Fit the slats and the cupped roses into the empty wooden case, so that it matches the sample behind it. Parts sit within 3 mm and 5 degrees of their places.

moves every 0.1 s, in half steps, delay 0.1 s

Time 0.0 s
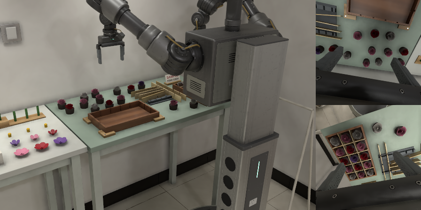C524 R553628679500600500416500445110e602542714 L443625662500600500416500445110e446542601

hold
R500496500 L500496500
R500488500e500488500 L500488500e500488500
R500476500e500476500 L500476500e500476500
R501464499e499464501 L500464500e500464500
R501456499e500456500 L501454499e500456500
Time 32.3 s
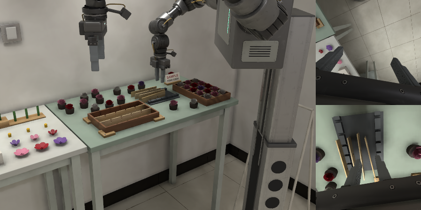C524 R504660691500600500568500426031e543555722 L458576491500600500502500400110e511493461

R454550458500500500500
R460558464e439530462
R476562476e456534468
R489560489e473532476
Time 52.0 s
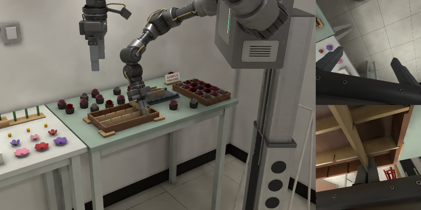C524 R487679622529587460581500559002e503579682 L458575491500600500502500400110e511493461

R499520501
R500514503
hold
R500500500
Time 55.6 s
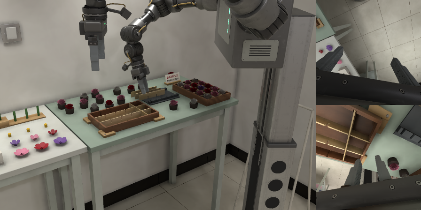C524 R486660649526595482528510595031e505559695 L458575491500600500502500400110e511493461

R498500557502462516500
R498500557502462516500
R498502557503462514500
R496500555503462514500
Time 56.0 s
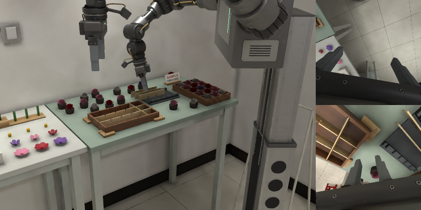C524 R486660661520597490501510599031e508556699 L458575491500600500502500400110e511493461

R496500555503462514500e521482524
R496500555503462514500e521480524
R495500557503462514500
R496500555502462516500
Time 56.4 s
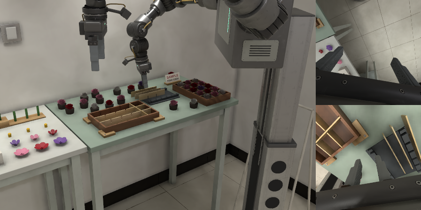C524 R485660671513599496475507597031e512553703 L458576491500600500502500400110e511493461

R496500555502462516500
R495500554503462514500e543506534
R496500547502468513500e538506529
R497500537501474510500e533504524
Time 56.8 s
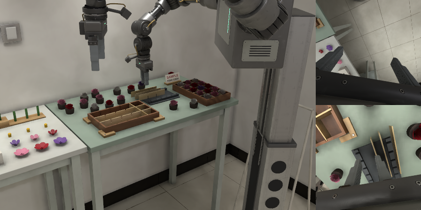C524 R484660682503600499451502587031e519551709 L458575491500600500502500400110e511493461

R499500521e514496511
R499500507e503496503
hold
R499500499500500500500
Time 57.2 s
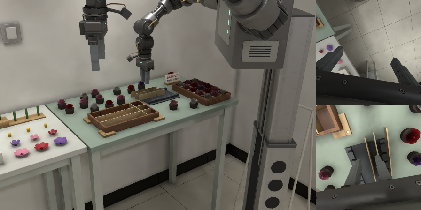C524 R484661686500600500444500583031e523552712 L458575491500600500502500400110e511493461

hold
R511508508500500500483
R531524520
R545542531
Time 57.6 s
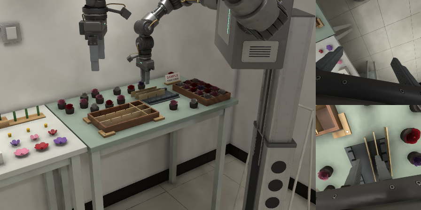C524 R485661686500600500443500582030e523552712 L458575491500600500502500400110e511493461

R547556532
R534562525
R518564513
R506558503
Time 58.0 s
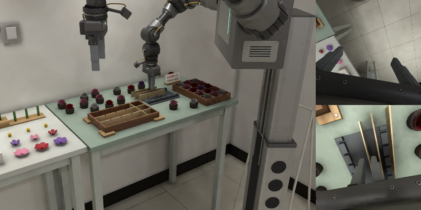C524 R493672692500600500444500583014e528556715 L458575491500600500502500400110e511493461

R501548499
R500532500
hold
hold
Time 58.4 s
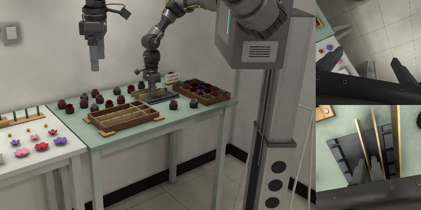C524 R493680692500600500443500583014e526562712 L458576491500600500502500400110e511493461

hold
R500500500500500500486
hold
hold
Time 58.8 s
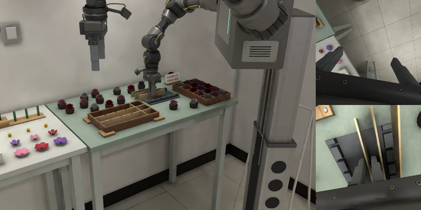C524 R493681692500600500444500583014e526563712 L458575491500600500502500400110e511493461

hold
hold
hold
hold
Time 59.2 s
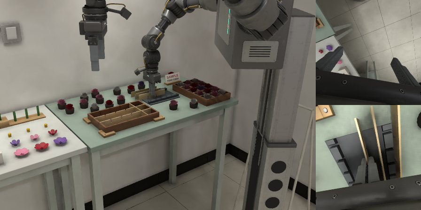C524 R493681692500600500444500583003e526563712 L458575491500600500502500400110e511493461

hold
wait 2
R500464500
R500428497
R494400489
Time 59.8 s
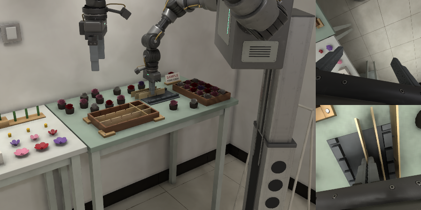C524 R493677692500600500444500583002e526562713 L458575491500600500502500400110e511493461

R489400477500504500500
R477424461500518500500
R468456446500532500500
R460484432500540497500
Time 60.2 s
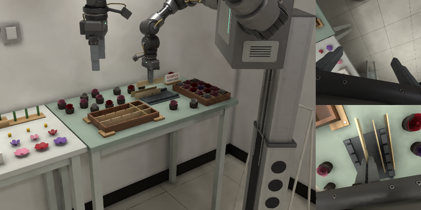C524 R491661688499600500447500585002e529553716 L458575491500600500502500400110e511493461

R453496425501542499500
R451500421500544500500
R453500420500544500500
R457500421500542500500
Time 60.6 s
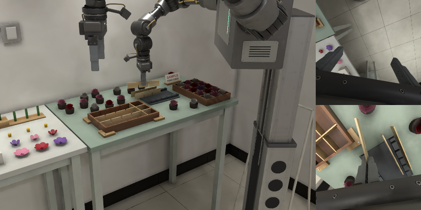C524 R482659675500600500473500596002e518554708 L458575491500600500502500400110e511493461

R456500420500542500500
R454498421500542500500
R453500423500542500500
R451500421500542500500
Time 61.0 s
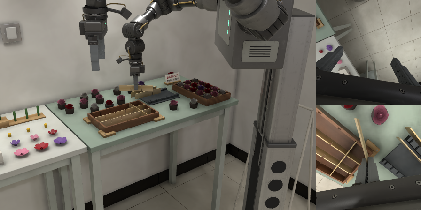C524 R472659658500600500504500600002e507557698 L458575491500600500502500400110e511493461

R453500420501542501500
R454498421501542501500
R454498421500542503500e458508428
R454500424499542501500
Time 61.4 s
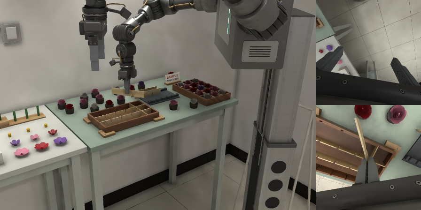C524 R463659642500600500532500595002e498560684 L458575491500600500502500400110e511493461

R453500420500542500500
R454500421500544500500
R454500421500544500500
R454500424500542500500
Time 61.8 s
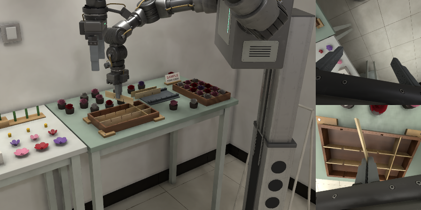C524 R453659627500600500558500581002e490563669 L458575491500600500502500400110e511493461

R456504425501540501500
R461514434503536503500
R471530449503530503500
R481546470504516504500
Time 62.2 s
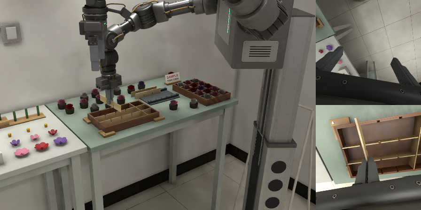C524 R445661613500600501577499563002e486566652 L458575491500600500502500400110e511493461

R489554486506506506500
R494540497
hold
hold
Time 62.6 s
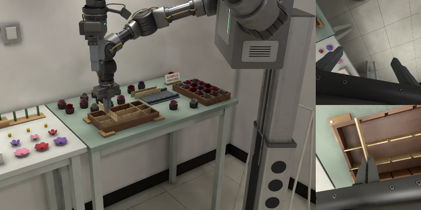C524 R443669610498600504580500559002e486572642 L458575491500600500502500400110e511493461

R501500501
hold
hold
R500510500
R500520500500502500500
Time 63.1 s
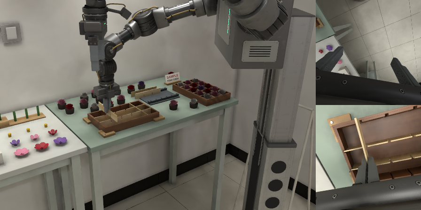C524 R443670611497600504580500559002e486572642 L458575491500600500502500400110e511493461

R503520497
R504510496497500500500
R503504497496500499500
R501504499494500497500
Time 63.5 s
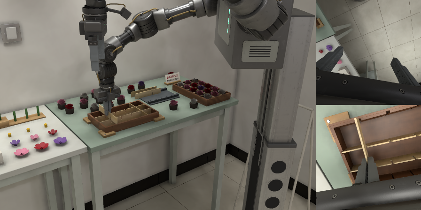C524 R443673610498600503581500559002e487574640 L458575491500600500502500400110e511493461

R501506499496500496500
R500506500497500497500
R500512500499500499500
R499518501
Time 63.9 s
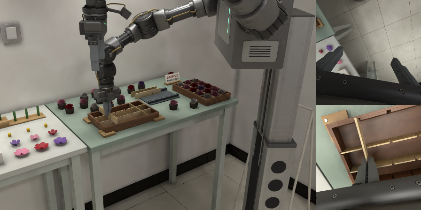C524 R443674610500600500581500559002e487575640 L458575491500600500502500400110e511493461

R499524501
R499528501
R500528500
R500524500
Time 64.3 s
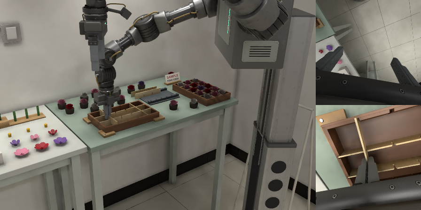C524 R443679611500600500581500559002e488577638 L458575491500600500502500400110e511493461

hold
hold
R500502500
hold
hold
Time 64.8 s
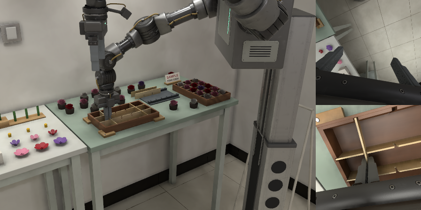C524 R443681610500600500581500559002e489579636 L458575491500600500502500400110e511493461

R500502500500500500512
hold
hold
hold
R500480500
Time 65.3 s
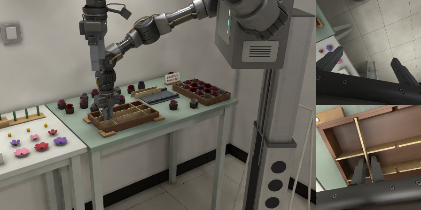C524 R443681610500600500581500559014e489580635 L458575491500600500502500400110e511493461

R501448501
R501418510500498500517
R510408524500492500500
R517424539500482500500
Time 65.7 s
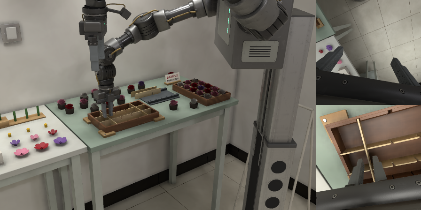C524 R443673611500600500581500559028e487574641 L458575491500600500502500400110e511493461

R523452551499470499500e501456576
R527476561499462499500
R530490569500458497500
R532496573501458499500
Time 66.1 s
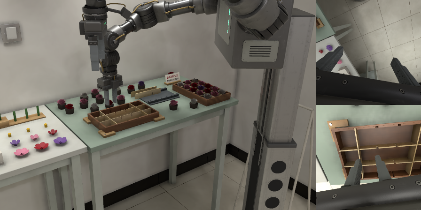C524 R446662618500600500572501570031e487565657 L458575491500600500502500400110e511493461

R533500575500458500500
R533500575500458500500
R532500576500458500500
R530498575500458500500
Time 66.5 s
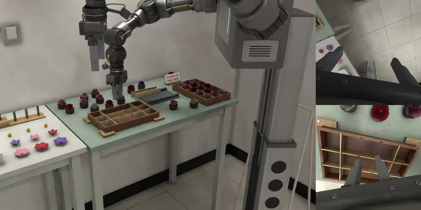C524 R454661634500600500546500589031e491563672 L458575491500600500502500400110e511493461

R532498576500458500500
R533498575500458500500
R533498575500458500500
R533498575499458499500
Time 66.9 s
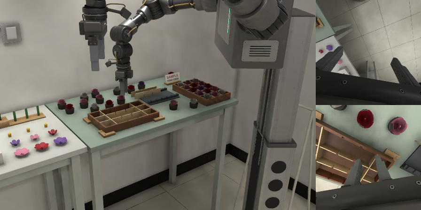C524 R460661649500600500519500598031e498560684 L458575491500600500502500400110e511493461

R533498578499458499500
R532500576500458500500e539480552
R533500575500458500500e539478549
R532498573500458500500
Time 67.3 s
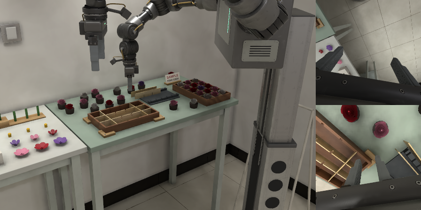C524 R466661663500600500490500600031e505556695 L458575491500600500502500400110e511493461

R533498575500458500500
R532498576500458500500
R533498575500458500500
R529498568500462500500
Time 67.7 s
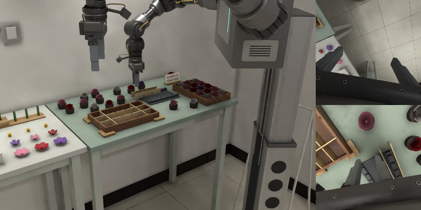C524 R473661678500600500463500593031e513553704 L458575491500600500502500400110e511493461

R524498558500468500500
R517500539500478500500
R509500520
hold
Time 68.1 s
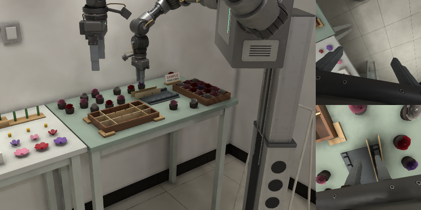C524 R477660689500600500444500583031e520551710 L458575491500600500502500400110e511493461

hold
hold
R520514514500500500483
R540530528e533522521
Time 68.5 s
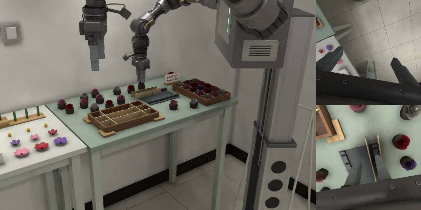C524 R478661690500600500442500582031e521551710 L458575491500600500502500400110e511493461

R551548536
R543556531
R527562521
R511562508
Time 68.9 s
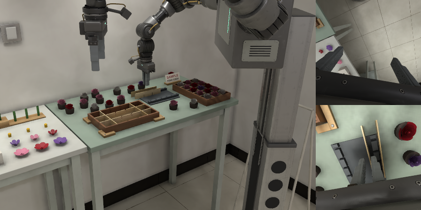C524 R486668695500600500442500582014e526556714 L458575491500600500502500400110e511493461

R500554500
R499540499
R500522500
hold
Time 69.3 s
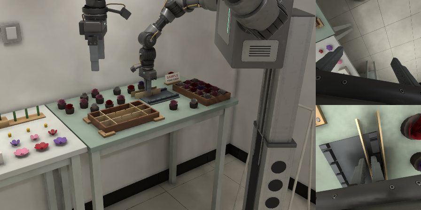C524 R487678697500600500442500582014e525562711 L458575491500600500502500400110e511493461

hold
R500500500500500500486
R499500499
hold
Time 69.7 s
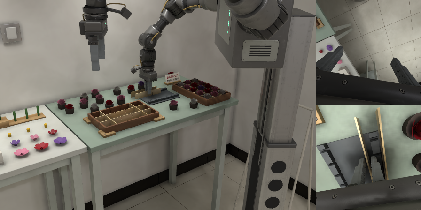C524 R488680697500600500442500582014e525563711 L458575491500600500502500400110e511493461

hold
hold
hold
R500464500
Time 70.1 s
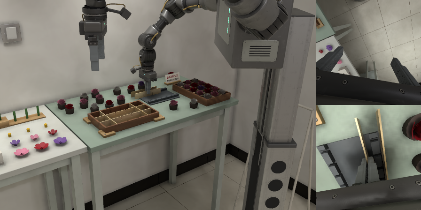C524 R487680697500600500442500582002e524563711 L458575491500600500502500400110e511493461

R500428497
R494402489500502500500
R494404477501506499500
R487428462501520499500
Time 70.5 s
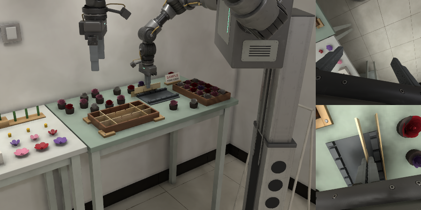C524 R487669696500600500442500582002e528557714 L458575491500600500502500400110e511493461

R480458449501534499500
R473484437500542500500
R468496430500542500500e450504465
R471502427500542500500
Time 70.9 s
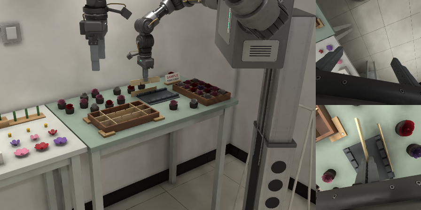C524 R483659687500600500459500591002e525553713 L458575491500600500502500400110e511493461

R470500425500542500500
R473500425500542500500
R471498427500542500500
R468500427500542500500
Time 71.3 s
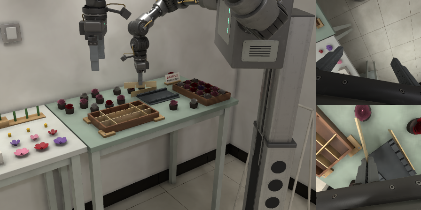C524 R477659673500600500486500599002e515555706 L458575491500600500502500400110e511493461

R470500428500542500500
R470500425500542500500
R470500425500542500500
R470500425500542500500
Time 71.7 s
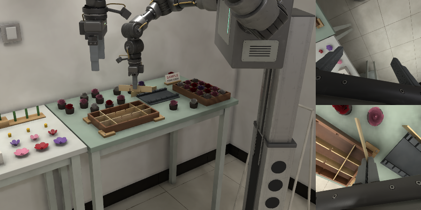C524 R471659659500600500514500599002e506558696 L458575491500600500502500400110e511493461

R471500424500544500500
R470500425500542500500e461508439
R470500425500542500500
R468498427501542501500
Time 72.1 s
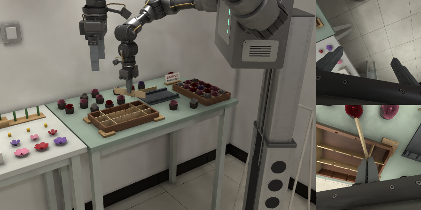C524 R465659644500600500542500591002e498561685 L458575491500600500502500400110e511493461

R471500427501542501500
R470500428500542500500
R471504429499542501500
R476514439500538503500
